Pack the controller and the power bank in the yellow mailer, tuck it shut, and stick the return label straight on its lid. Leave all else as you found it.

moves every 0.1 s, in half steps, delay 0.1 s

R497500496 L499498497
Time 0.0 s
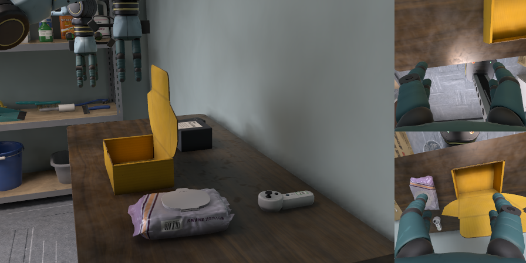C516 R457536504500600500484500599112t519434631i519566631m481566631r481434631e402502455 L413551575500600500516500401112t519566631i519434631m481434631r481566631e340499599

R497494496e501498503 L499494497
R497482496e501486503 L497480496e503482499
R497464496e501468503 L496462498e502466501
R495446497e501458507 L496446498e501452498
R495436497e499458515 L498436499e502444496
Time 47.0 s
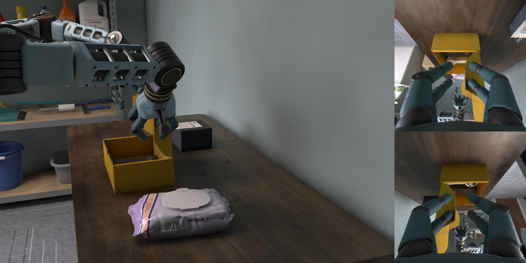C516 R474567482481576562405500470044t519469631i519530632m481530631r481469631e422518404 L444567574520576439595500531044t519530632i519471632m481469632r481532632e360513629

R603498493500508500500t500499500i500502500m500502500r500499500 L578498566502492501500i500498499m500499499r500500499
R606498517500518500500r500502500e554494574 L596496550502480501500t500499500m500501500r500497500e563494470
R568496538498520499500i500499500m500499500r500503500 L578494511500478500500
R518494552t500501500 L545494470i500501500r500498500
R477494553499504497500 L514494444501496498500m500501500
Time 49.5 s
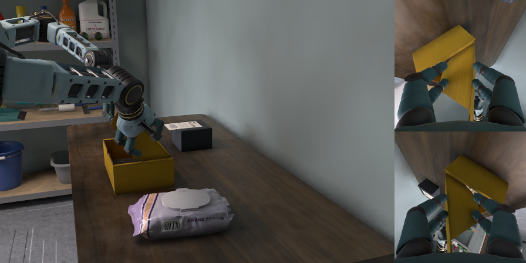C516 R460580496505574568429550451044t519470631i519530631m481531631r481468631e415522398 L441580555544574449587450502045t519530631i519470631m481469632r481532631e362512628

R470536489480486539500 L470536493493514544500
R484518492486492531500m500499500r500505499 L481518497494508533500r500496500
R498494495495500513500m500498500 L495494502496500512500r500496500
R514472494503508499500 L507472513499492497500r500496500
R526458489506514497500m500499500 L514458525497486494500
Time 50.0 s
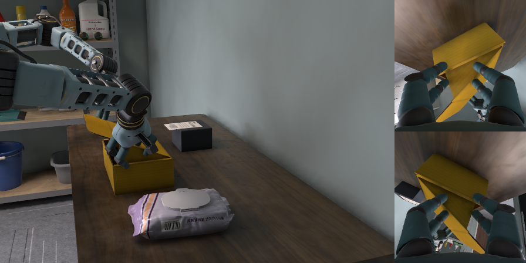C516 R458583494490578562424533445044t519470631i519530631m481530631r481471631e418522401 L438583554528578444594466500045t519530631i519470631m481470631r481530631e364514627

R534460482504512500500r500501500 L516458538496488498500r500497500
R535468476t500503500i500497500m500498500r500503500 L513466548t500498500i500502500m500502500r500496500
R544476471500504504500t500511500i500489500m500489500r500504501e509490505 L507460551500494500500t500495500i500505500m500505500r500494500
R557476469497504505500t500508500r500504501e518490514 L497444553504492500500
R575478487494506508500t500506500i500494500m500495500r500504501e540488539 L482418538512488499500t500495500i500505500m500505500r500495500e454464510
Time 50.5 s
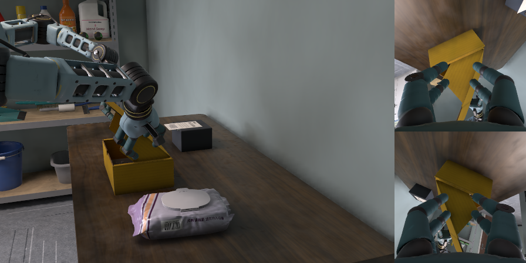C516 R467576489492577563420533450029t519477632i519523632m481523631r481475631e418520401 L441573565533578446594466508038t519527631i519473631m481473631r481524631e357513630

R588482517490508511500t500503500i500496500m500496500r500505500e564490568 L469398515518484496500t500495500i500505500m500505500r500495500e454454505
R589486549486510513500t500503499i500497499m500497499r500503499e579488596 L459388488523480494500t500495500i500505500m500505500r500495500e462446500
R584488572482512518500t500507498i500489497m500490497r500509497e581486617 L453388469524478492500t500495500i500505500m500504500r500495500e472442492
R561492591478516520500t500501500i500499500m500499500r500503500 L454396446525476491500t500495500i500505500m500504500r500495500e493432483
R538500604476518519500 L457406428526476489500t500495500i500505500m500504500r500495500e518422471
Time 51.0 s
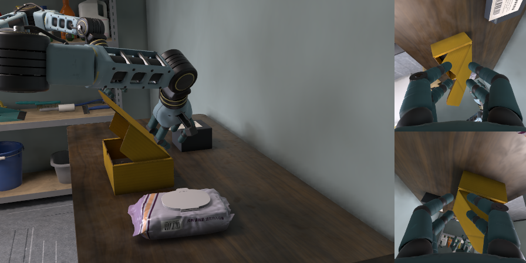C516 R485573496487581557414519453017t519483630i519516630m481517630r481481630e433517421 L434552564542583463591460515025t519520631i519479631m481479631r481518631e349501629

R512510610476518519500 L466424405526476489500t500495500i500505500m500504500r500495500
R496522611478516516500 L476440390524478488500t500495500i500505500m500504500r500495500
R485534610481514515500 L489460379522480489500t500495500i500505500m500504500r500495500
R482542608483514511500 L499476373517482489500t500495500i500505500m500504500r500495500e590400380
R480548602484512510500 L506490372515484490500t500495500i500505500m500504500r500495500
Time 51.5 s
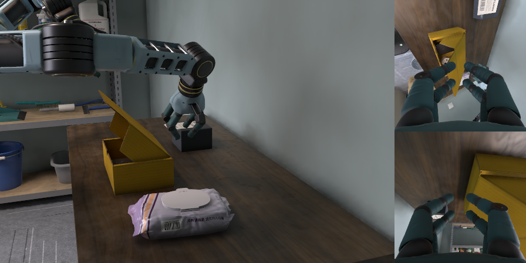C516 R487577520481587545408499462021t519481631i519519631m481519631r481481631e440518448 L429538543554583488583449522011t519513631i519486631m481484631r481511631e364479612

R480550598486512509500 L510498374513484489500t500495500i500505500m500504500r500495500
R483546584490508506500 L512504391509488491500t500495500i500505500m500504500r500495500
R486536565493506505500 L512506413506492492500t500495500i500505500m500499500
R489524542495504502500 L507504447503496495500i500505500
L501500476t500498499i500503499m500503499r500497499
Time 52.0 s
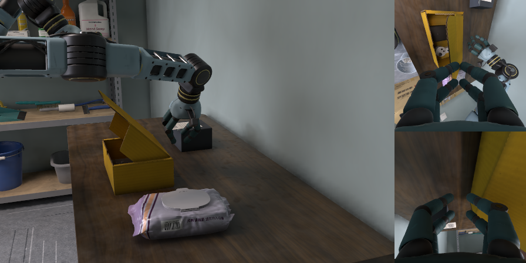C516 R484587538477590538406489468021t519481631i519519631m481519631r481481631e438524470 L432538519560580501577442525000t519506631i519492631m481488631r481505631e377469586

Lt500493497i500511495m500513496r500489495
L498500499500500500500t500497498i500505497m500507498r500495497
Lm500505499r500496498
Lt500497499
Li500505498
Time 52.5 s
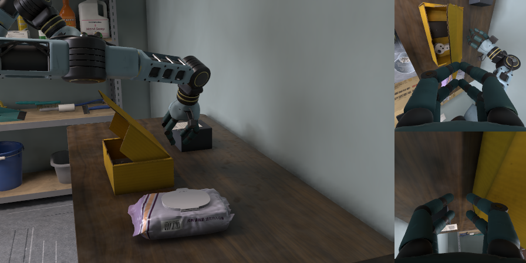C516 R484588540478590537405489469021t519481631i519519631m481519631r481481631e438524471 L432538517561580502577441525000t519505631i519493631m481490630r481503631e378469585

L497498501
hold
R496498498 Li500505498m500504498r500496498
Lt500498498
Li500504498
Lt500498499m500503499
hold
